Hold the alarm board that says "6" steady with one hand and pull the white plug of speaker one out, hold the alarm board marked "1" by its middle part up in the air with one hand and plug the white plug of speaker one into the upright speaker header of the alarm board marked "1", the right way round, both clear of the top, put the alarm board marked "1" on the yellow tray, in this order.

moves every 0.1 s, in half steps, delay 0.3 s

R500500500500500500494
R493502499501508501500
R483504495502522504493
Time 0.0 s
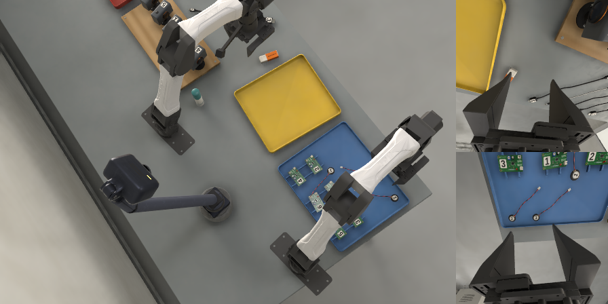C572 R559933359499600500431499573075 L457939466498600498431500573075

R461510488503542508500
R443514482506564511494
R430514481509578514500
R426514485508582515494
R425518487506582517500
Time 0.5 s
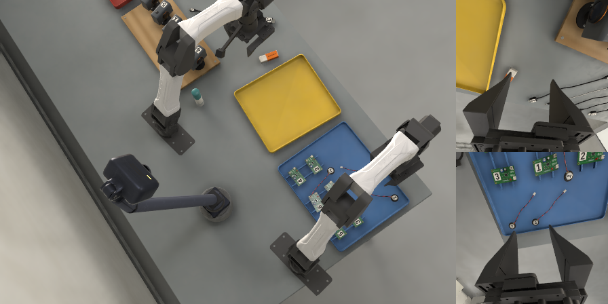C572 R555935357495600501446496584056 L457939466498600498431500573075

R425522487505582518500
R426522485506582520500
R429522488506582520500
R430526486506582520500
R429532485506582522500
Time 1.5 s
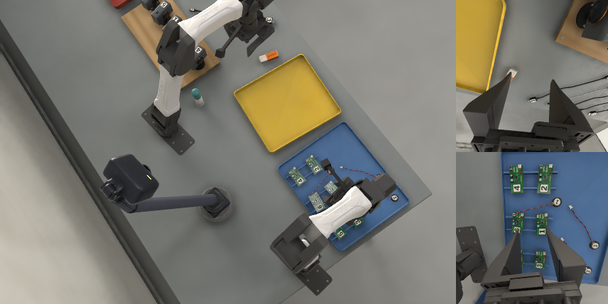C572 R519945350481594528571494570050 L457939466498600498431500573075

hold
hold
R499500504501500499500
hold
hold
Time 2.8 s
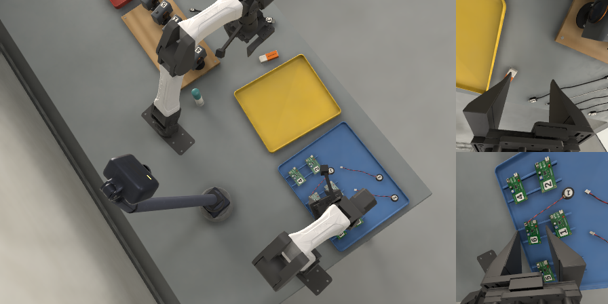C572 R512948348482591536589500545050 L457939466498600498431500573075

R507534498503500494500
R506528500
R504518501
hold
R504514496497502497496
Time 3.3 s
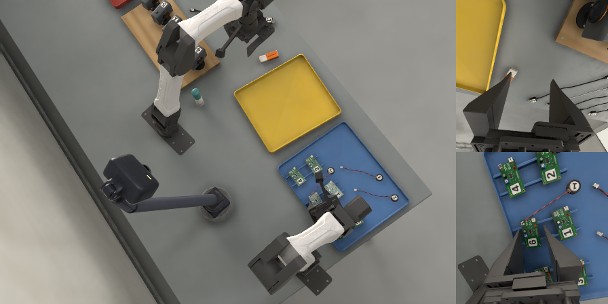C572 R512956346489591540588490546044 L457939466498600498431500573075

hold
hold
R505514494494502497460
hold
hold
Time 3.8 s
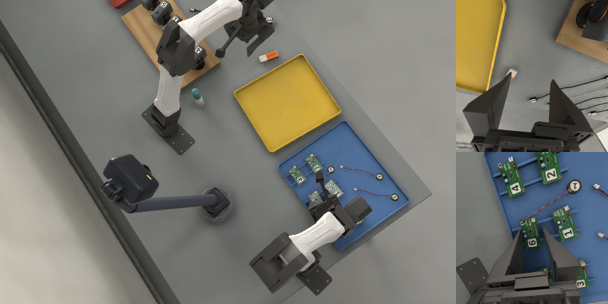C572 R512956347488590541588490547041 L457939466498600498431500573075

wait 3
R504502496
R504490496496500496500
R507472498494490486500
R513458507491476472500
R516450518489460456500
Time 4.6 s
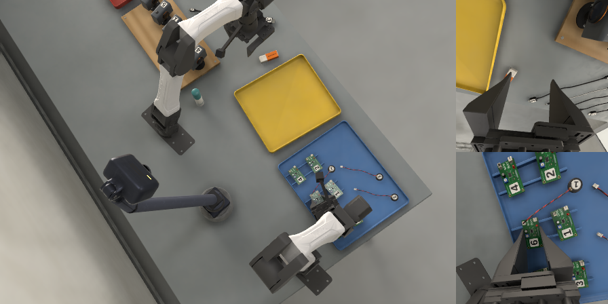C572 R512956347488591541588490547029 L457939466498600498431500573075

R516450524487450447500
R518450525487442441500
R518448528487440438500
R518448528486440440500
R513452526484442441500
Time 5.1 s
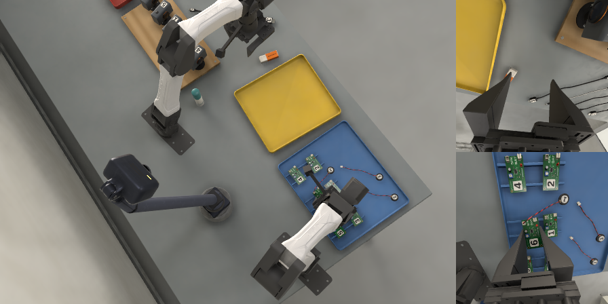C572 R515947350505595531567473569029 L457939466498600498431500573075

R515454528481442441500
R512456531480442440500
R509456531478444438500
R507458531480446437500
R505458532478446436500
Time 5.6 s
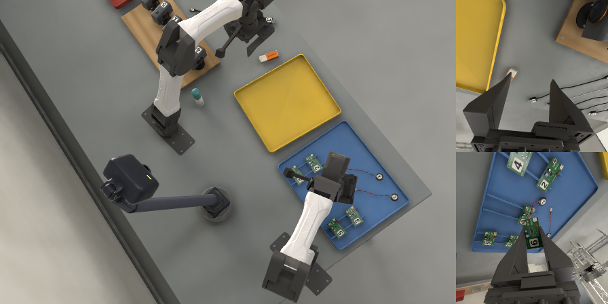C572 R519936357537588530510464593029 L457939466498600498431500573075

R505458535477448434500
R501460540476448436500
R497462544474450437500
R490466548470450439500
R484470551467452439500 L501498499500500500490
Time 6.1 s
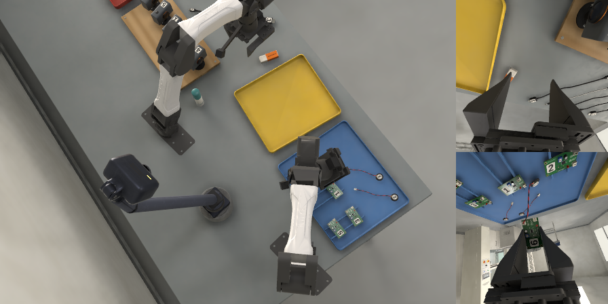C572 R521927364564568536457493590029 L457939466498600498431500573075

R480474553463452440500 L510490490500494497500
R478480556460454443500 L521478475500486494489
R475488559456454445500 L540458452500474489500
R471494563452454446500 L555442431501466484490
R469498562450454448500 L566432419501460482500
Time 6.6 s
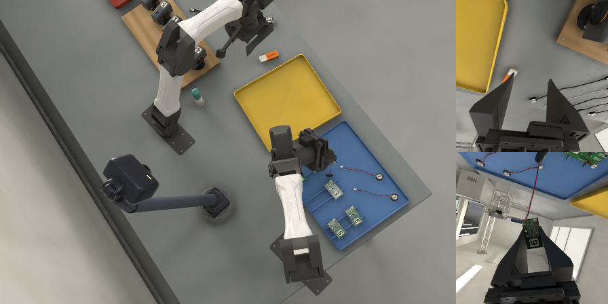C572 R518921375575545549434543562029 L458938465499600497430501571055

R471500557449456449500 L571432416499458480490
R472496559449458449500 L573430414498456479500
R473496560448458448500 L571428413497456477490
R475496562450458448500 L568424410497458477500
R475496559450458448500 L565422410494458478490
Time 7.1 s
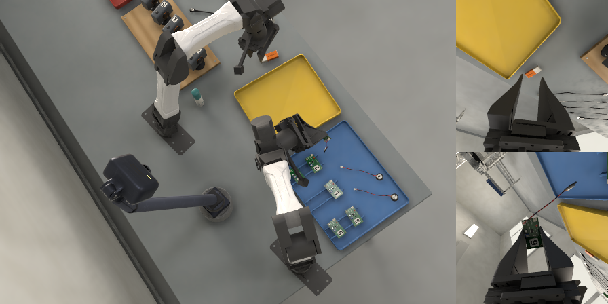C572 R512920388571535561448585512029 L472926448512599498413512548034

R476496554450458448500 L563424410492458476500
R476496554452458446500 L561428412492458476500
R477496553453458445500 L563432410492460476500
R477498550455460446500 L564434415492462476500
R481500540462466456500 L546448436492472482500
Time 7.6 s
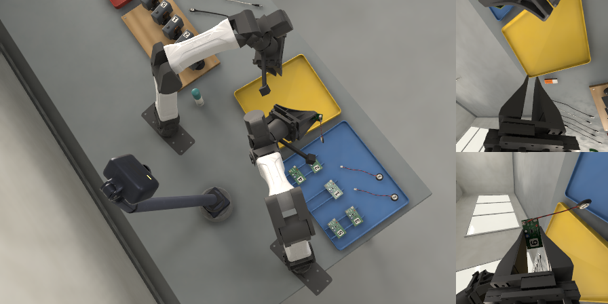C572 R506918402564532570494593463029 L488909428531595501406530514014

R487500529472476468500 L527466462495482487500
R496502516484486482500 L512486481
R499504507
hold
hold
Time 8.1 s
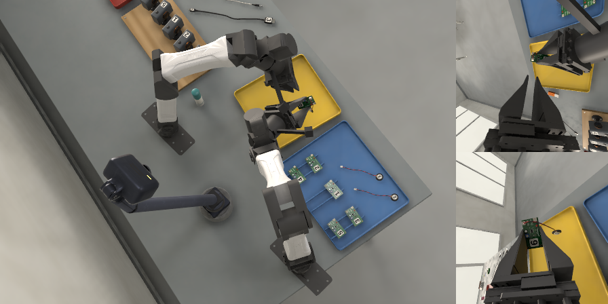C572 R502917411555532577538573443029 L499898412543590505410543491014

hold
hold
hold
hold
hold
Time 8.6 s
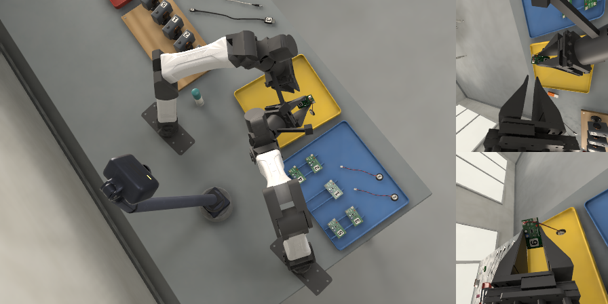C572 R502917412555532577540571442029 L499898412543590505410543490014

hold
hold
hold
hold
L510516501496498499500
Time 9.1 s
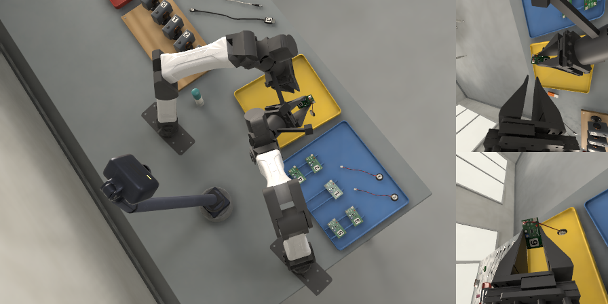C572 R502917412555532577540571442029 L499898412543590505410543490014

L517536502492498500500
L526560502487498502500
L531570505486498500500
L533576503484498499500
L530574498486500500500
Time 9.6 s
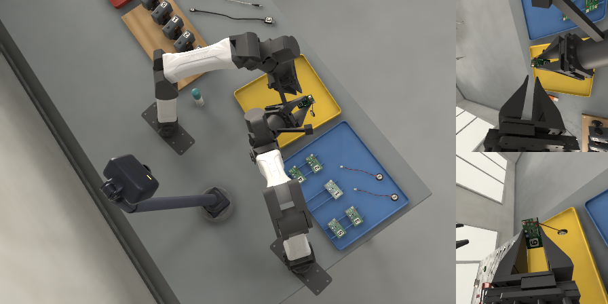C572 R502917412555532577540571442029 L501902412543590502410543489014

L520554491491504497500
L512532484497506494500
L505516491
hold
hold
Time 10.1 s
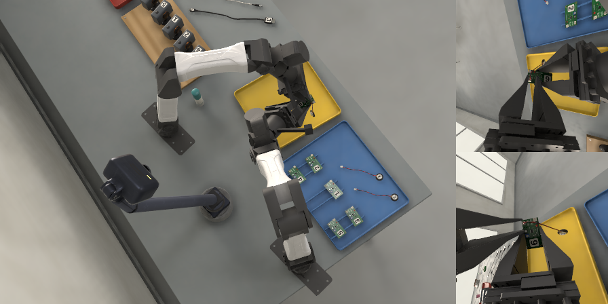C572 R502917412555532577540571442029 L508916411545589493411543485014

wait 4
R494500497501502499500
R487498493
R491496495
R494498497
R497498500503500500500
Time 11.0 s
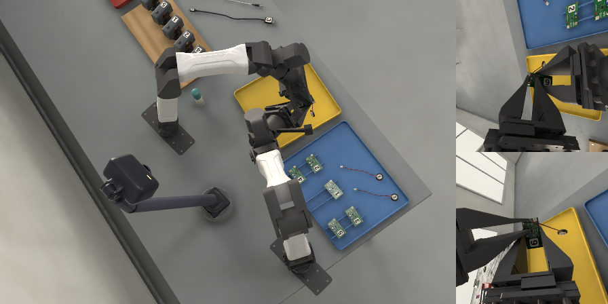C572 R501917411555532577540571442029 L508918411545589493411544486014

hold
hold
hold
hold
hold
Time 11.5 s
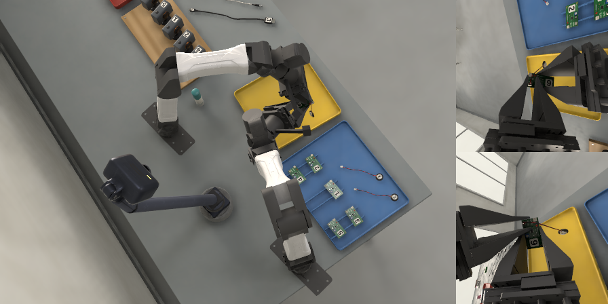C572 R501916411555531577540572443029 L508918411545589493411544486014

hold
R496502496
R493500496
hold
hold
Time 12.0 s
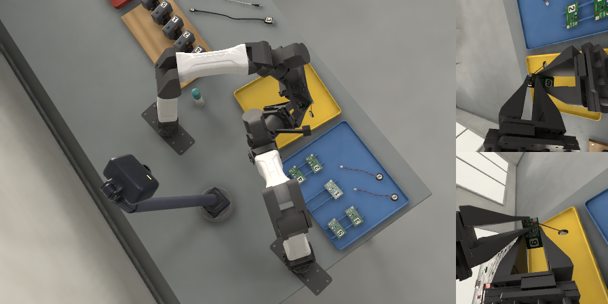C572 R501916411555531577540572443029 L508918411545589493411544486014

R500500497
hold
hold
hold
hold
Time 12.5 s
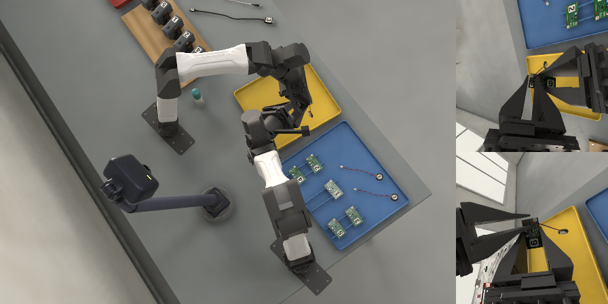C572 R500916411555531577540572443029 L508918411545589493411544486014

hold
L498498496500502500495
hold
L500496497500502497497
hold
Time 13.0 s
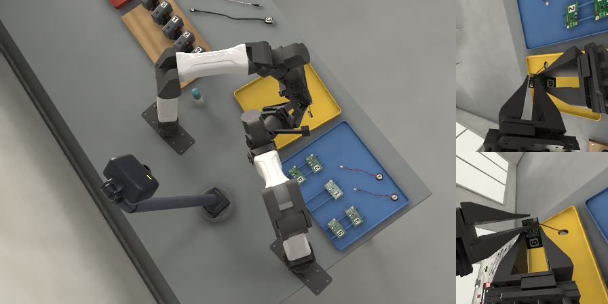C572 R500916411555531577540572443029 L508918411545589493411544486013

hold
L501498496500502500497
hold
L501496499
L501496499500500497504
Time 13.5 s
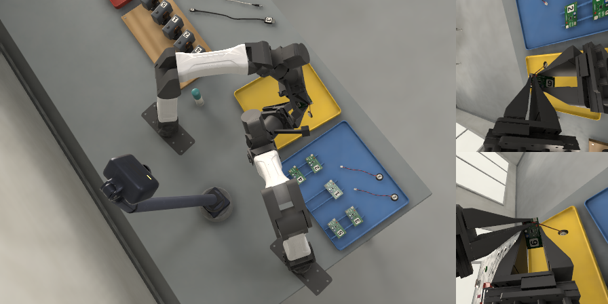C572 R500916411555531577540572443029 L508918411545589492411544486005

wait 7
R494514503494496500500 L501484479494506495500
R492528506490492502500 L500472462488512492500
R485540508486490500500 L500462450484514491500
R485552508482488502500 L498452441481516488500
R490560507479488502500 L500446434478518485500
R487566507476486502500 L498438429477520484500
R487572507473486502500 L498434426477522481500
R487574507 L499432425477522481500
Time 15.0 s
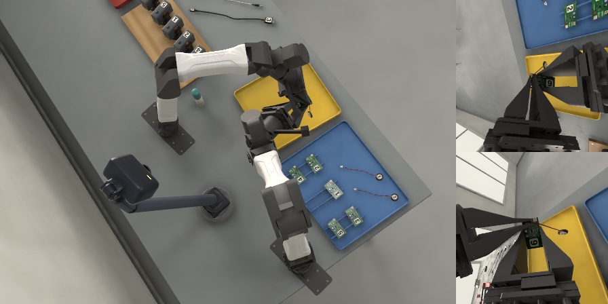C572 R500917411555531578540572443029 L507918410545589491411544487005

R490556502
R496526499489494500500
hold
L498480496
R500502500
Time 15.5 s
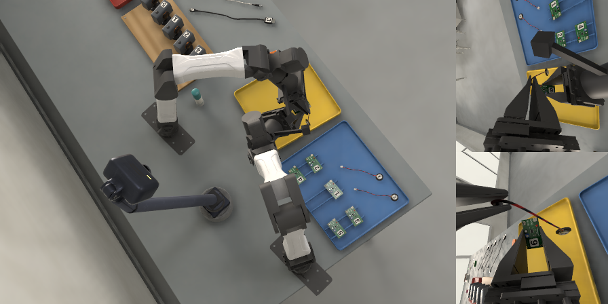C572 R498926412551539577543566438029 L507912401548585479413548490005

hold
hold
hold
hold
hold
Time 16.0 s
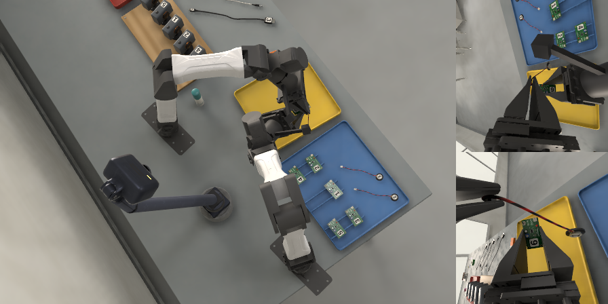C572 R498926412550540577543565438029 L507911401549585479413548490005

hold
hold
hold
hold
hold
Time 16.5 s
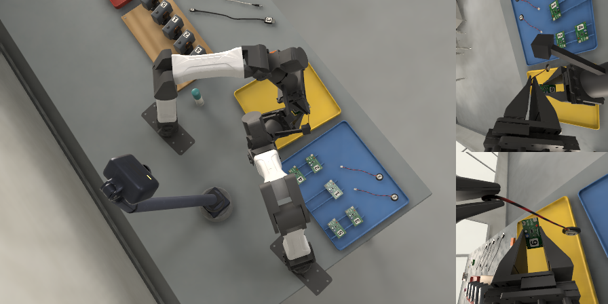C572 R498926412550540577543565438029 L507911401549585479413548490005

hold
hold
hold
hold
hold
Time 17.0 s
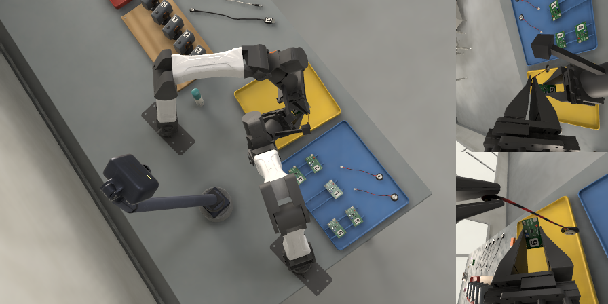C572 R498926412550540577543565438029 L507911401549585479413548490005

hold
hold
hold
hold
hold
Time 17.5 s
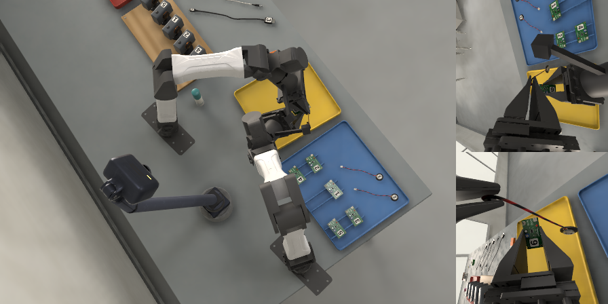C572 R498926412550540577543565438029 L507911401549585479413548490005

hold
L503484497
R493502499 L524484498
R484504496 L550482503
R474502492499500504500 L567484519500498497500
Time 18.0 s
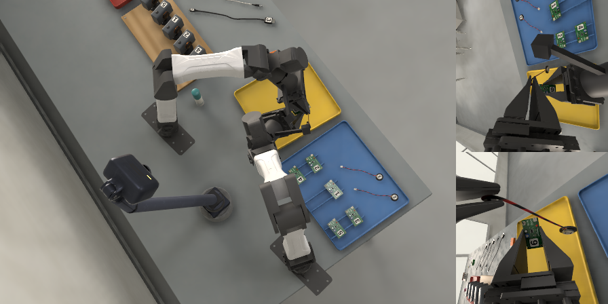C572 R498926412550540577543565438029 L507911401549585479413548490005

R464500488503504508500 L565490534503496503500
R471502481509512522500 L540484557509490505500
R488506472515524536500 L515472575513484507500
R506512464521534550500 L496466574513484507500
R517510458527542559500 L493468560510486504500
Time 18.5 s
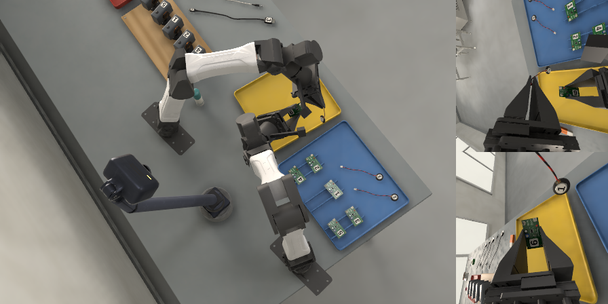C572 R493927410549543576540567437029 L519907405551584481414550489005

R520508458529544563500 L495484534506492503500
R521508460529546566500 L498496514
R524512460527548564500
R523514458524552564500 L502502504
R521514457523552563500
